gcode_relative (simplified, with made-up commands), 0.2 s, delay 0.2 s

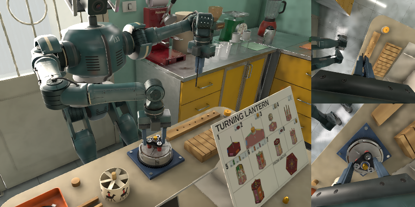R 514 -20 905, 0 0 -100, 49 87 0, 57. L 394 313 1061, 0 0 -100, 99 13 0, 5. Base. Camera 1049 -415 1456, -69 52 -51, 60 80 1

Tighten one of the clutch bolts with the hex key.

T1 G91 G1 X0.1 Y0.0 Z-0.5 A0.0 B0.0 C0.0 S67.6
T2 G91 G1 X0.0 Y0.0 Z0.0 A0.0 B0.0 C0.0 S0.0
